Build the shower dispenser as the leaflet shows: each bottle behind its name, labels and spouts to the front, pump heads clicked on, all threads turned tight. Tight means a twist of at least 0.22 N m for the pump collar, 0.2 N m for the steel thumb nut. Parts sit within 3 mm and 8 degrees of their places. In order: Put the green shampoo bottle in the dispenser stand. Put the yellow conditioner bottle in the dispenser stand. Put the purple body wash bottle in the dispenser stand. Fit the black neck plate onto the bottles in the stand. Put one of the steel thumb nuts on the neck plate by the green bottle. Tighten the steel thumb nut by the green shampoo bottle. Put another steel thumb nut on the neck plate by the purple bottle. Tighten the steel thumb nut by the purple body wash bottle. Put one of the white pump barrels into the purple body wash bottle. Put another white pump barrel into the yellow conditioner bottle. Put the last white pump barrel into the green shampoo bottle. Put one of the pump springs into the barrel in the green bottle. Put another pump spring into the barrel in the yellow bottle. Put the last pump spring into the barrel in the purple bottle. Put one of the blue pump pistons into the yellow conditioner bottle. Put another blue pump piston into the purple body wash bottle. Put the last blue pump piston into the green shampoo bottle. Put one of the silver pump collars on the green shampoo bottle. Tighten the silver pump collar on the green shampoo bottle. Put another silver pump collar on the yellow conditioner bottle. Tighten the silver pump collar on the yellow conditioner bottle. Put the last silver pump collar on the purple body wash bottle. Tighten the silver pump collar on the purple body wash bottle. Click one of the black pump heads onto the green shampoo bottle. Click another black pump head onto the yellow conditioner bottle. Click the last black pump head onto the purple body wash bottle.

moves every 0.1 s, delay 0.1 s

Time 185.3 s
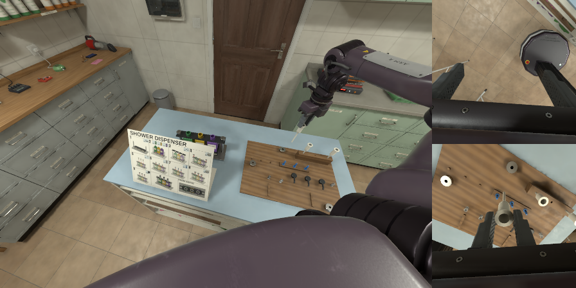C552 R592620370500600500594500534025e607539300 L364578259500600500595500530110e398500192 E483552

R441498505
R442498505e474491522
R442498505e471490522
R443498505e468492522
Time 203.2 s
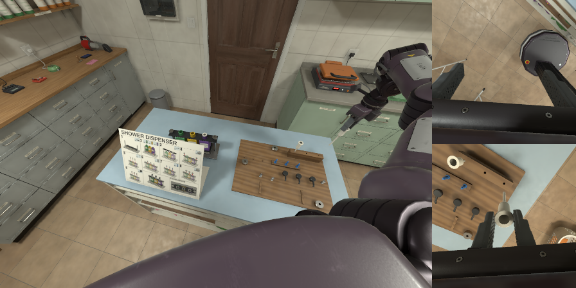C552 R646621364500600500594500535025e605545303 L364578259500600500595500530110e398500192 E483552

B503505500
hold
hold
hold
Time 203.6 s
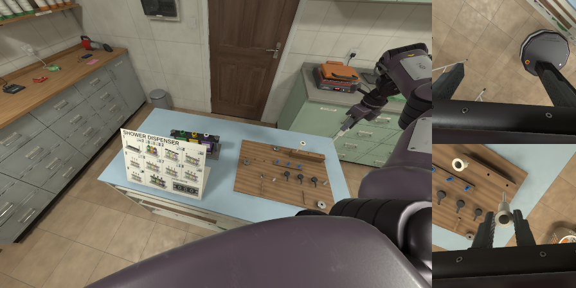C552 R646621364500600500594500535025e607545303 L364579259500600500595500530110e399500191 E483552

B501500500
L501499498
B501502500
hold
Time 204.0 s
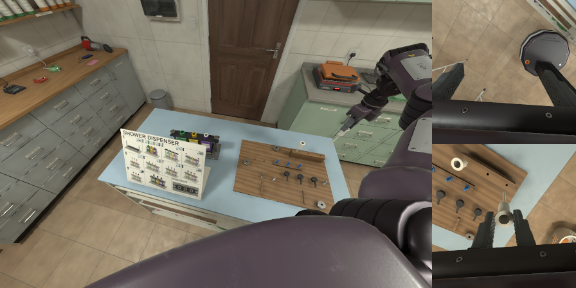C552 R646621364500600500594500535025e605545303 L364578259500600500595500530110e397500192 E483552

B501502500
B501502500
B502503500
B502503500
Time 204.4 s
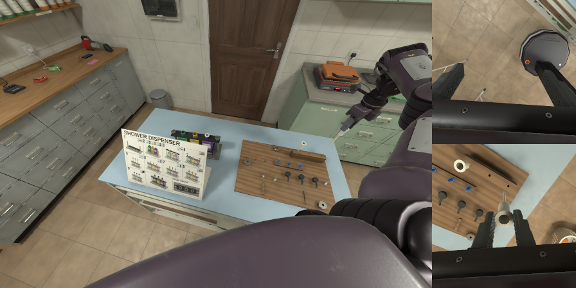C552 R646621364500600500594500535025e606545303 L364579259500600500595500530110e398500192 E483552

B502503500
B502503501
B502504501
B502504500
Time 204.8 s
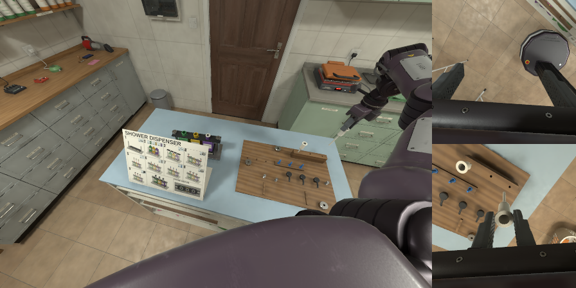C552 R646621364500600500594500535025e606545303 L364578259500600500595500530110e398500192 E483552

B502504500
B502504500
B503504500
B503504500
